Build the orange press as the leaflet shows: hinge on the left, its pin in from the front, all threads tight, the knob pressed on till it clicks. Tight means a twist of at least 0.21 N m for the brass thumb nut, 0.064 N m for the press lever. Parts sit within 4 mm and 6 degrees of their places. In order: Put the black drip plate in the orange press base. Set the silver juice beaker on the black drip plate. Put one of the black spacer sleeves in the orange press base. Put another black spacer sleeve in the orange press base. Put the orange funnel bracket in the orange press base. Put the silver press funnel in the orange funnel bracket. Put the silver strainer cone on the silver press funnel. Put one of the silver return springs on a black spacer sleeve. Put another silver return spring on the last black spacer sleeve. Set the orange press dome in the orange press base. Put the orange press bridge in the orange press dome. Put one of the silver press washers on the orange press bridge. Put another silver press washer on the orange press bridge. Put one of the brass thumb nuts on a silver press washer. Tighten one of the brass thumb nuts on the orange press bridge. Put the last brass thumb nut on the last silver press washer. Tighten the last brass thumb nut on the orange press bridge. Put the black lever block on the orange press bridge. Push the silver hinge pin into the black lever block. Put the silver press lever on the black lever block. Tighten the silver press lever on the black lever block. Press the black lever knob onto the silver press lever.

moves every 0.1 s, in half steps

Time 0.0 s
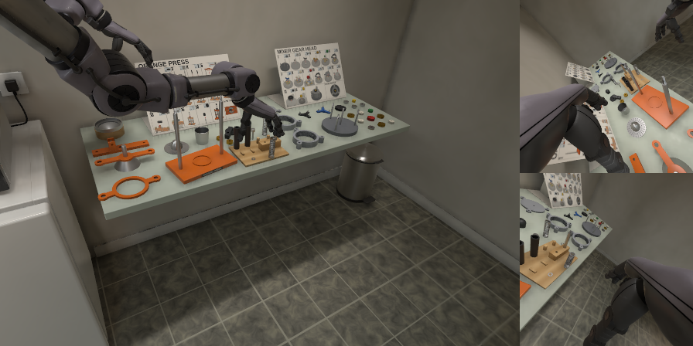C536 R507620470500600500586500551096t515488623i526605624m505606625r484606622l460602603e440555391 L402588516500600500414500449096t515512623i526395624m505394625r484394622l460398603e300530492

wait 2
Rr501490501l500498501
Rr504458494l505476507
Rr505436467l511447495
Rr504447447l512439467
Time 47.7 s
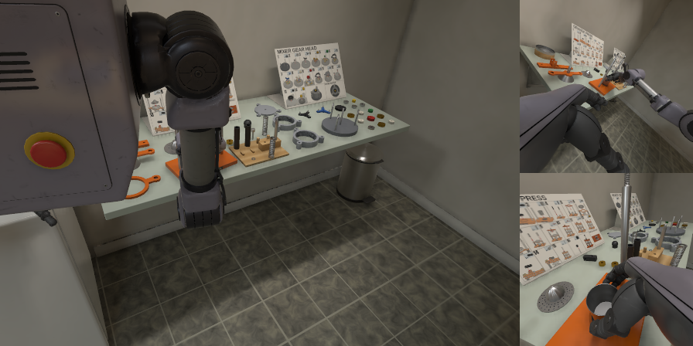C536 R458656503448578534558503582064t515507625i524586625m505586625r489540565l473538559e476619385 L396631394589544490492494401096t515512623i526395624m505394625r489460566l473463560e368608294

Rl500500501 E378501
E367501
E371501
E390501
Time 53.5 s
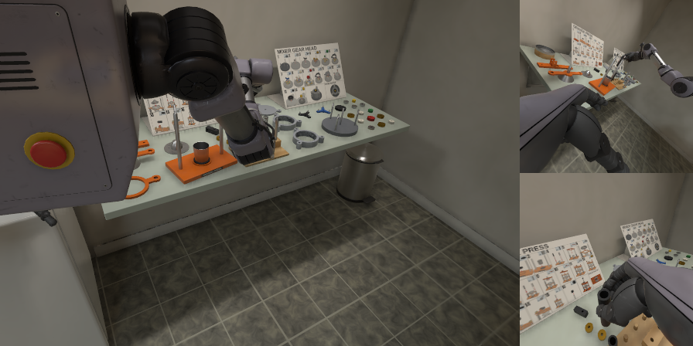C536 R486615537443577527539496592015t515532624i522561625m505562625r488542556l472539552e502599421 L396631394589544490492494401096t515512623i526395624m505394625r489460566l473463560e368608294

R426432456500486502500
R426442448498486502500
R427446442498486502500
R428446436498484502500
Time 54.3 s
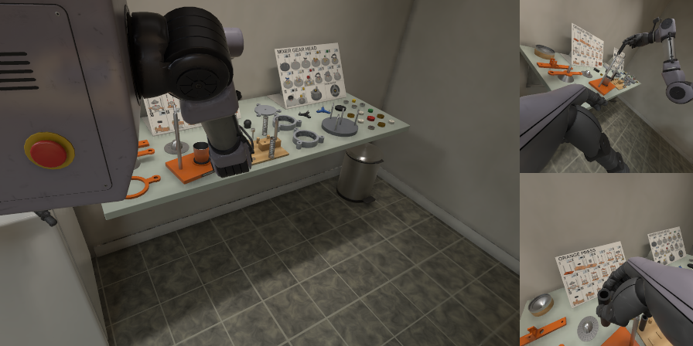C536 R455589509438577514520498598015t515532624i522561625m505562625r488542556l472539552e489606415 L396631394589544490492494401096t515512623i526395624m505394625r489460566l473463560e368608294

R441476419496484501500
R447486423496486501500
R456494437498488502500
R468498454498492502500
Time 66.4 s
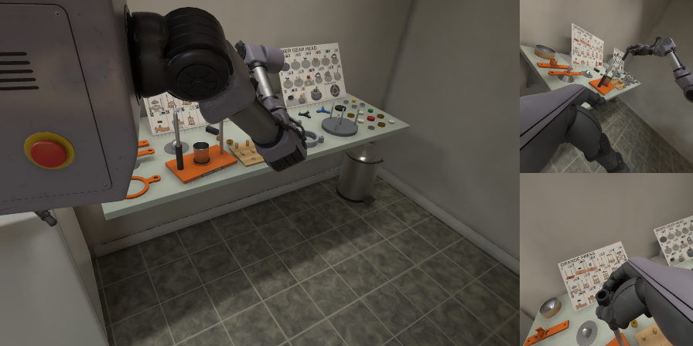C536 R475596518423564508508497600015t515530624i522559625m505561625r488543556l472539551e521596413 L396631394589544490492494401096t515512623i526395624m505394625r489460566l473463560e368608294

R500510500
hold
R500500500
hold
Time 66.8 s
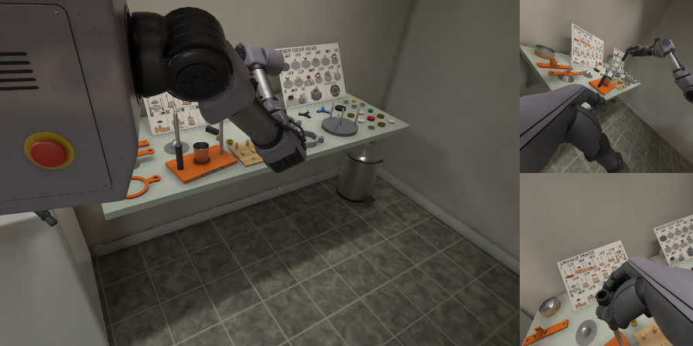C536 R475598518423564508508497600015t515530624i522559625m505561625r488543556l472539551e521597412 L396631394589544490492494401096t515512623i526395624m505394625r489460566l473463560e368608294

R500506500
R500532500
R500564500
R498588500t500515496l500501500
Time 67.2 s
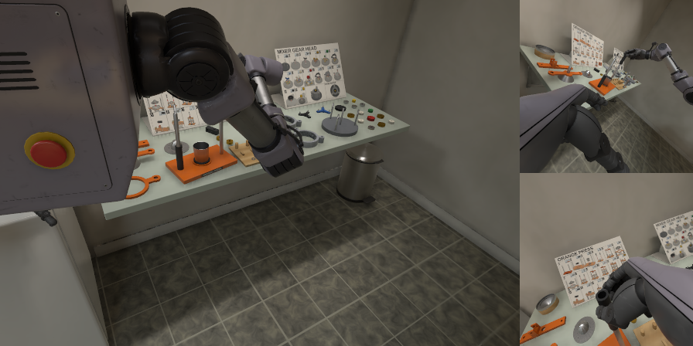C536 R475605518423564508508497600015t515530624i522559625m505561625r488543556l472539551e519599411 L396631394589544490492494401096t515512623i526395624m505394625r489460566l473463560e368608294

R500598500
R500604498
R500606500
R500606500
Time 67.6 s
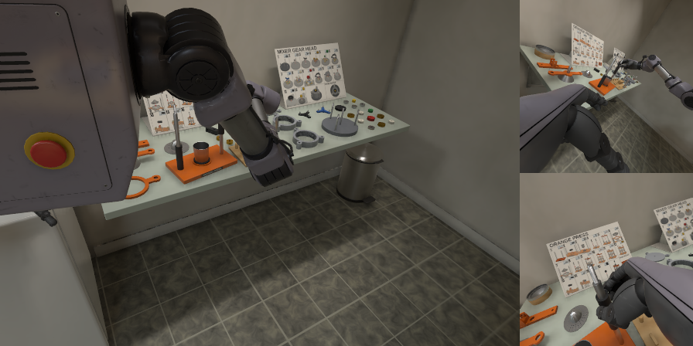C536 R474630518423563508508497600015t514530624i522559625m505561625r488543556l472540551e514604407 L396631394589544490492494401096t515512623i526395624m505394625r489460566l473463560e368608294

R500598500
R500584500
R500566500
R500546500
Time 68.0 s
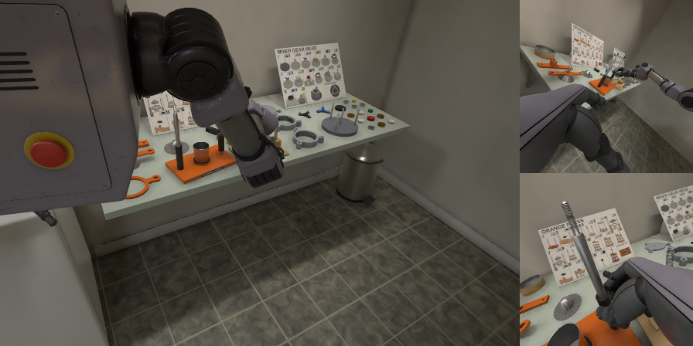C536 R474647517423563508508497600015t514530624i522559625m505561625r488543556l472540551e509605408 L396631394589544490492494401096t515512623i526395624m505394625r489460566l473463560e368608294

R502530500t502516495m500492497
R502516500t502511497i500495499m500494498
hold
R500500500
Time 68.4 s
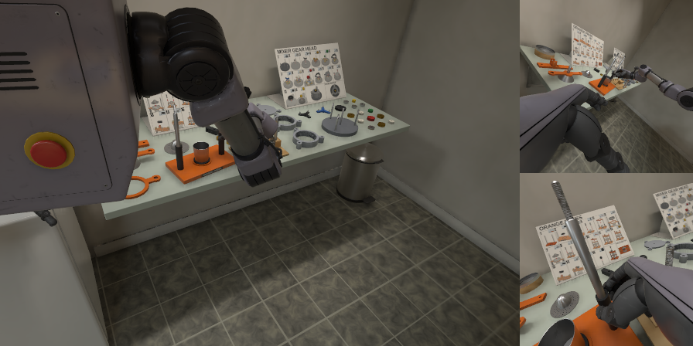C536 R475649518423564508508497600016t515530624i522560625m505561626r488543556l472540551e508606409 L396631394589544490492494401096t515512623i526395624m505394625r489460566l473463560e368608294

Rt501510497
Rt501508498i500496499m500495498
Rt500503499i500499499m500498499
Rt500499500i500501500m500501500
R500500500498502500500
Ri500501500m500501500
R500500500500500500500t500499500i500501500m500501500
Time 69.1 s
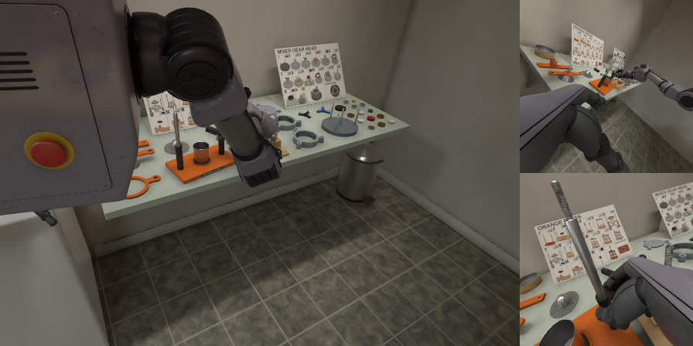C536 R475649517424564508509498600019t515528624i522561625m505563626r488543556l472540551e507606409 L396631394589544490492494401096t515512623i526395624m505394625r489460566l473463560e368608294

Rt500497500i500503500m500503500
R500500500t500493500i501507500m500507500r500499503l500499502
Rt500495500i501507500r500498506l500499504
Rt500498500m500504500r500498508l500499504
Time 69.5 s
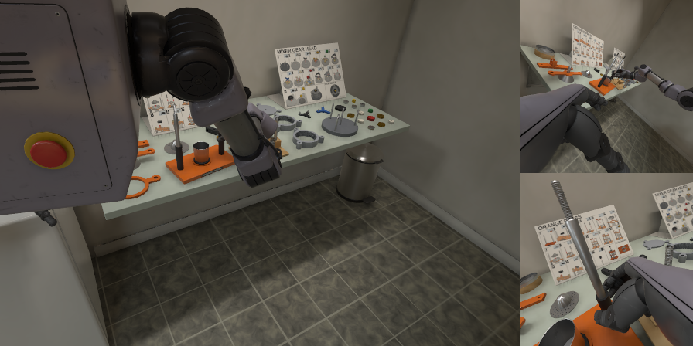C536 R475649517424564508509498600031t514523624i522568625m505569626r488541560l472539554e507606409 L396631394589544490492494401096t515512623i526395624m505394625r489460566l473463560e368608294

Rt500501500l500499505
Rr500499504l500499504 Lm500510500
Rl500499504 Lm500534493
Rr500500502l500499502 Lm500555471
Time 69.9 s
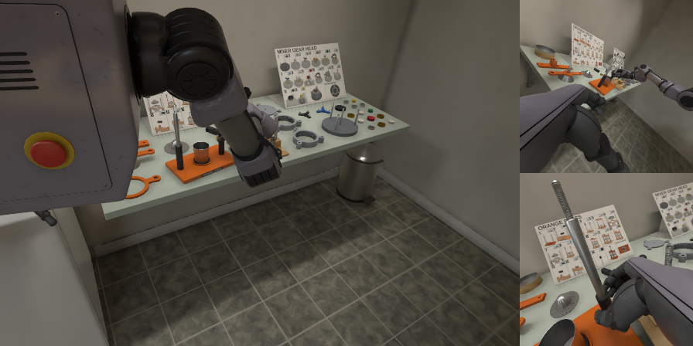C536 R475649517424564508509498600031t515524624i522569625m505570626r489540565l473538558e507606409 L396631394589544490492494401096t515512623i526395624m505406625r489460566l473463560e368608294

Li500501500m500550457
Lm500528461
Lm500509478
hold
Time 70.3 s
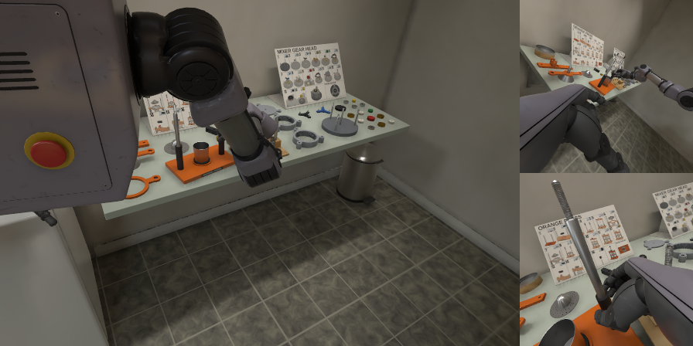C536 R475649517424564508509498600031t515524624i522569625m505570626r489540566l473538559e507606409 L396631394589544490492494401072t515512623i526396625m505456580r489460566l473463560e368608294

Lm500501494
R504496499 Lm500500496
R519484497
R535472496
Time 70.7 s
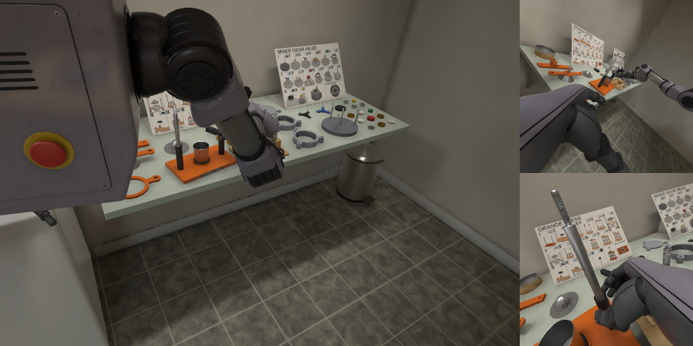C536 R477647517424564508509498600031t515524624i522569625m505570626r489540566l473538559e509605408 L396631394589544490492494401072t515512623i526396624m505456574r489460566l473463560e368608294

R542464493501498494500
R537462484500494486500
R526464470502488478500
R514464456503484470500
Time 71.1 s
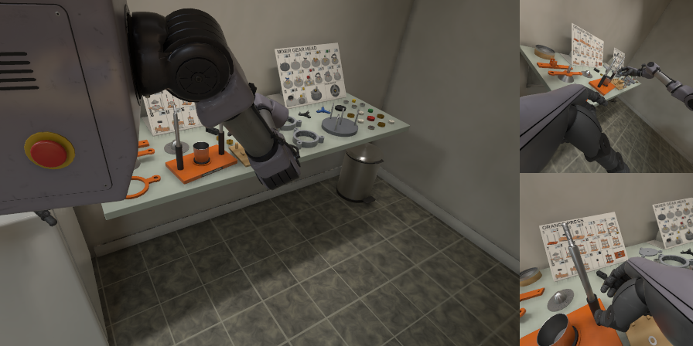C536 R484640512432573505503496600031t515524624i522569625m505570626r489540566l473538559e517603404 L396631394589544490492494401072t515512623i526396624m505456574r489460566l473463560e368608294

R500464443502482464500
R486462430503480460500
R475462424503480460500
R469462421503480460500
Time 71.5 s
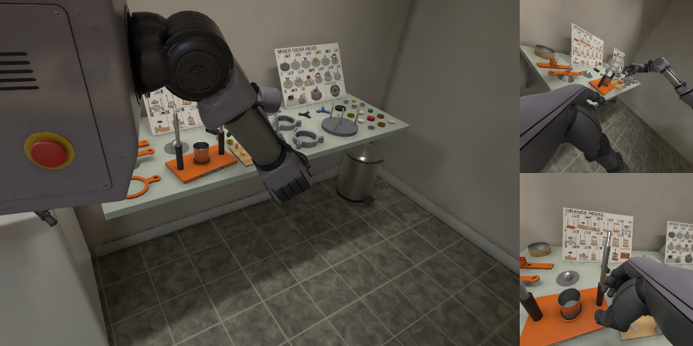C536 R482632497456590500488494599031t515524624i522569625m505570626r489540566l473538559e523604395 L396631394589544490492494401072t515512623i526396624m505456574r489460566l473463560e368608294

R467464423503480460500
R469464423503480460500
R471466426504480464500
R476468431504482468500
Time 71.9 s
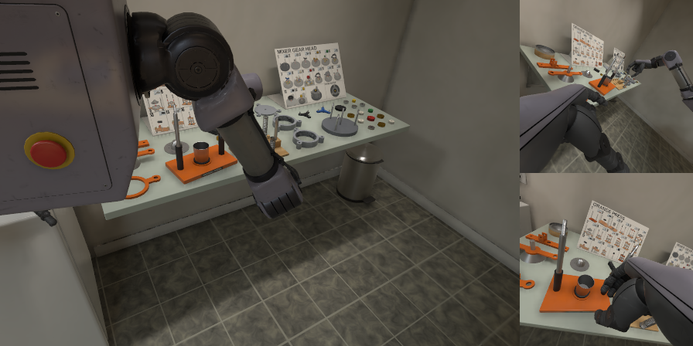C536 R477624481483599500473496596031t515524624i522569625m505570626r489540566l473538559e518610388 L396631394589544490492494401072t515512623i526396624m505456574r489460566l473463560e368608294

R481472438501484470500
R484478451500488476500
R491488472
R495498491499496496500
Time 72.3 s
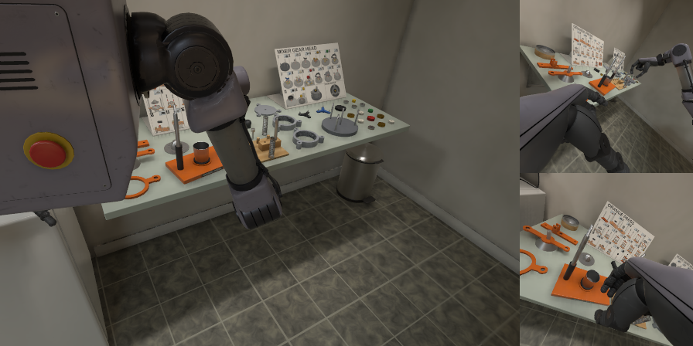C536 R475621472497600500466499594031t515524624i522569625m505570626r489540566l473538559e507615384 L396631394589544490492494401072t515512623i526396624m505456574r489460566l473463560e368608294

hold
hold
B501499499
R500500500 B502498493
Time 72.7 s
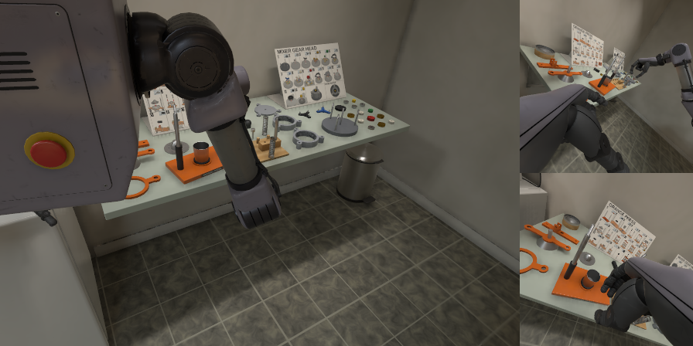C536 R476621472497600500466499594031t515524624i522569625m505570626r489540566l473538559e507615384 L397631394589544490492494401072t515512623i526396624m505456574r489460566l473463560e368608294

B503496482
B505493469
B507490457
B508488448
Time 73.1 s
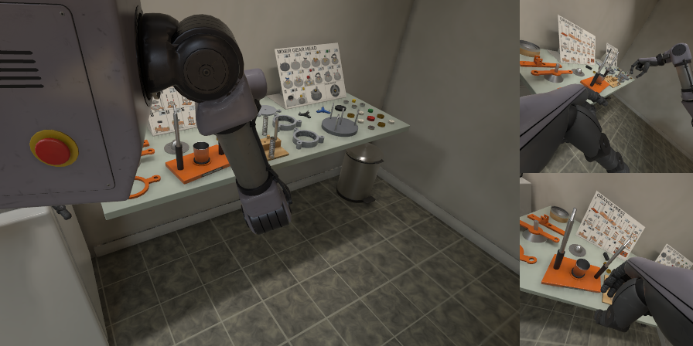C536 R488621470497600500474499597031t515524624i522569625m505570626r489540566l473538559e512615380 L403631399588544483484494402072t515512623i526396624m505456574r489460566l473463560e366608303

B509487441
B510485433
B512483426
B512482422
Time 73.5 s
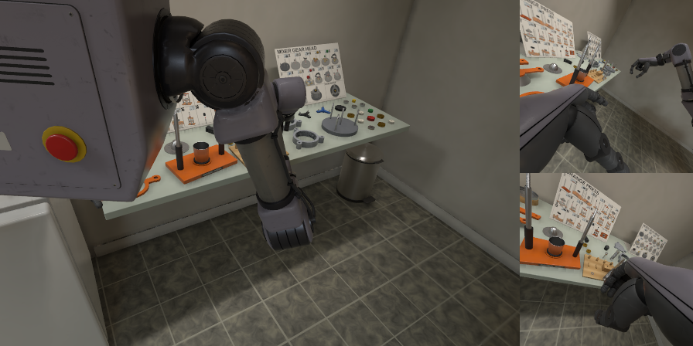C536 R521621461497600501496499600031t515524624i522569625m505570626r489540566l473538559e523615369 L422631410582544463462494408072t515512623i526396624m505456574r489460566l473463560e364608321

B512482420
B512482421
B512483424
B511484428
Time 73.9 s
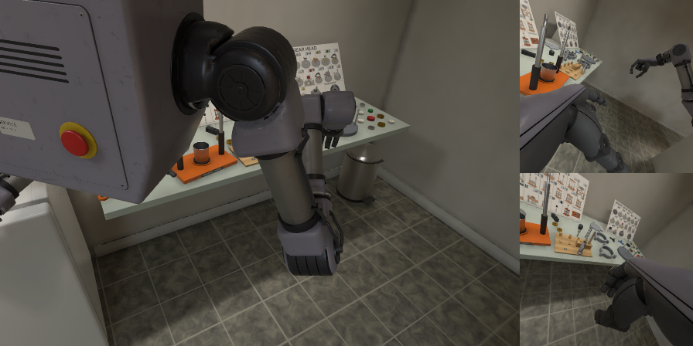C536 R552621443497600501519499598031t515524624i522569625m505570626r489540566l473538559e532615353 L444631417571544445442494419072t515512623i526396624m505456574r489460566l473463560e367608344

B510485432
B509486439
B508488448
B507491458
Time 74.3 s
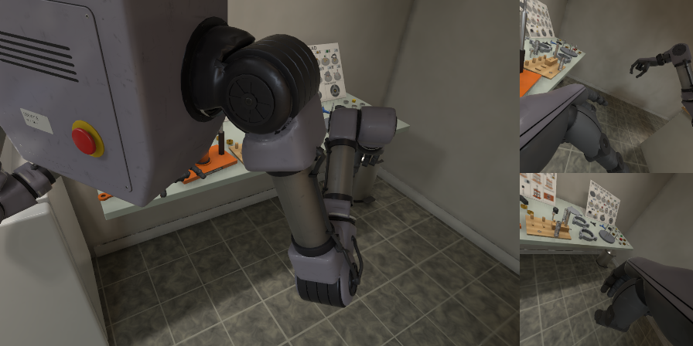C536 R572621425497600502536499593031t515524624i522569625m505570626r489540566l473538559e537615339 L461631418561544434428494431072t515512623i526396624m505456574r489460566l473463560e373608361

B505493469
B503496481
B502498492
hold
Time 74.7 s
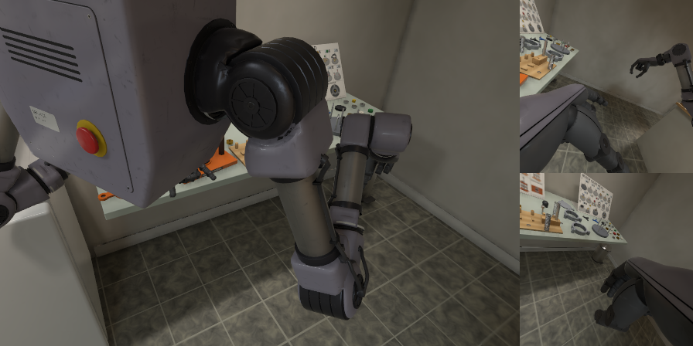C536 R577621420497600502541499591031t515524624i522569625m505570626r489540566l473538559e538615334 L465631418557544431425494434072t515512623i526396624m505456574r489460566l473463560e376608367

hold
hold
hold
hold
L486510514501490509500t500498500i499506501
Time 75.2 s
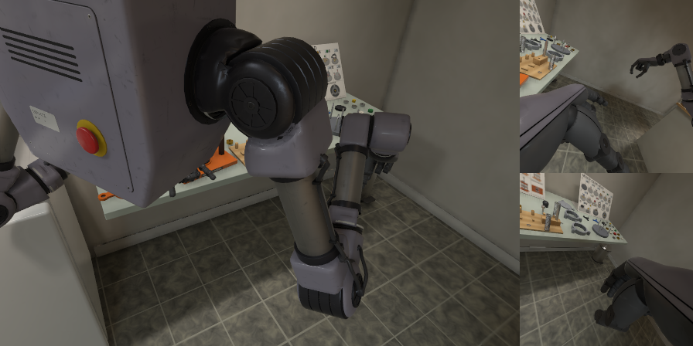C536 R576621420498600502540499591031t515524624i522569625m505570626r489540566l473538559e538615335 L465631418557544431425494434072t515512623i526396624m505456574r489460566l473463560e376608366

L469520528502480521500t500495501i499509501
L456524535502476525500t500492501i499512501
L455526537503474527500t500491501i499511499
L453528541505472528500t500489501i499511494
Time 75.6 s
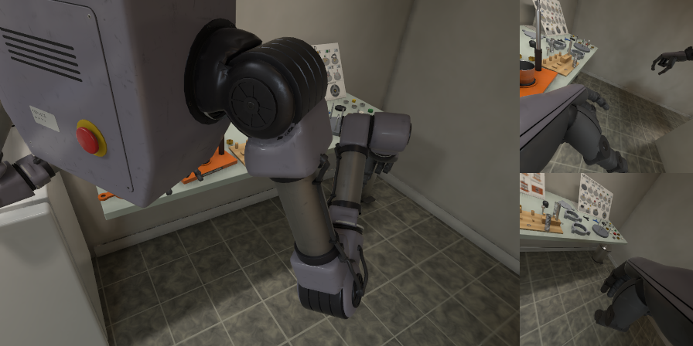C536 R576621420497600502540499591031t515524624i522569625m505570626r489540566l473538559e538615335 L457637426560555441439484423057t515504624i525408625m505456574r489460566l473463560e368604366

L450530543505470528500t500489496i499510489
L445532544504468531500t500489491i499510486
L442532546505466533500t500489487i499509490
L443532548506466530500t500490487i499510494
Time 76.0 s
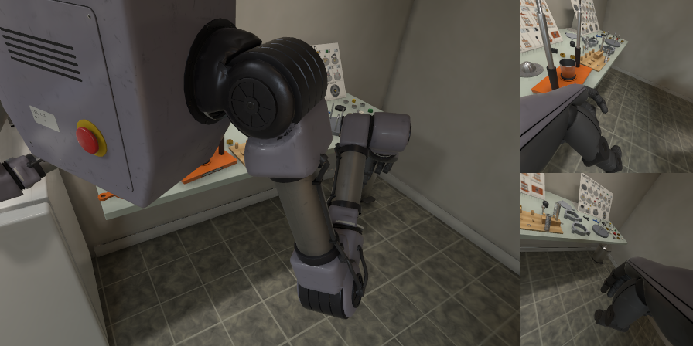C536 R576621420497600502540499591031t515524624i522569625m505570626r489540566l473538559e538615335 L446644436558569457463475411036t515490617i524423611m505456574r489460566l473463560e365601365

L443532548506466530500t500490492i499510499
L440530547505466533500t500490496i499505500
L442530546505466533500t500490499i499505500
L442530546504468531500t500495500i500504500
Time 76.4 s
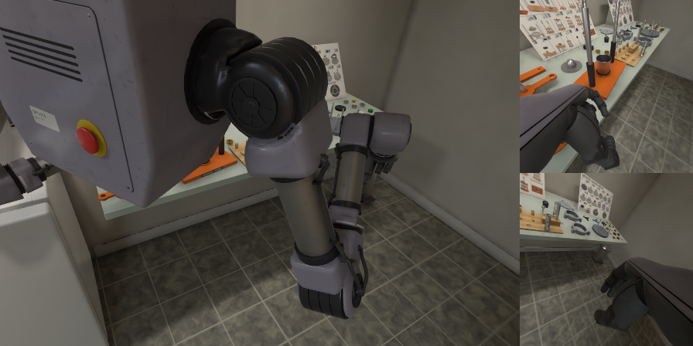C536 R576621420497600502540499591031t515524624i522569625m505570626r489540566l473538559e538615335 L433651447550582473491473404019t515478609i523431610m505456574r489460566l473463560e366602364

L442532546506468530500t500498500
L440532547506466530500
L444530545504466531500t500499500
L442530546505466533500t500497500
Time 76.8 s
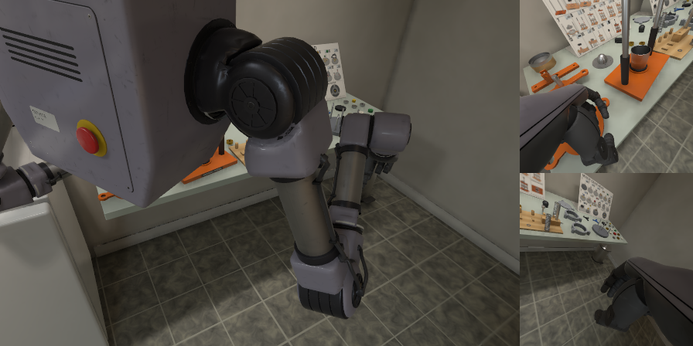C536 R576621420498600502540499591031t515524624i522569625m505570626r489540566l473538559e538615335 L422657456538591484516476404015t515475609i523435610m505456574r489460566l473463560e370605367

L443530548507466532500
L444530545506468530500t500499499i500503499m500500499
L447530543505470528500i500501500m500501500
L450528541505470528500t500500499i500501499m500501500
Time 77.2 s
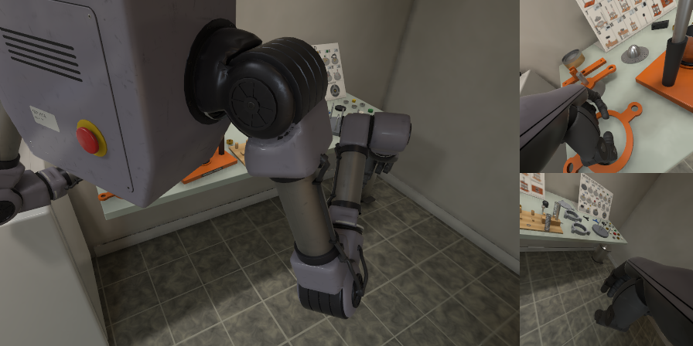C536 R576621420498600502540499591031t515524624i522569625m505570626r489540566l473538559e538615335 L407664467518598495545488412012t516473608i522437609m505456574r489460566l473463560e376610373

L457524536505472525500t500499500i500499500m500500501
L462522533505476521500
L469518526502482518500m500499500
L481510515502488513500
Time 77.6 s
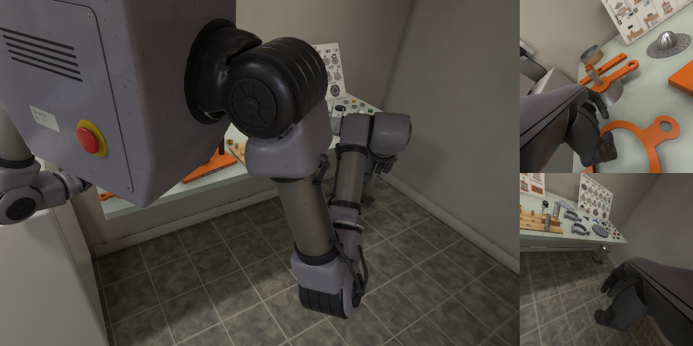C536 R576621420498600502540499591031t515524624i522569625m505570626r489540566l473538559e538615335 L399668474504600499560497420011t516472608i522436609m505457575r489460566l473463560e380613379

hold
hold
hold
L499510503
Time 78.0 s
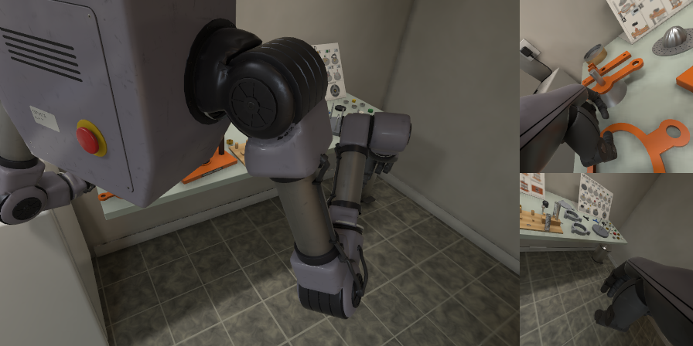C536 R576621420497600502540499591031t515524624i522569625m505570626r489540566l473538559e538615335 L397669475500600500563500422012t516472608i522436609m505456574r489460566l473463560e381614380

L499522503
L500524500
L500520500500502500500
L500516500
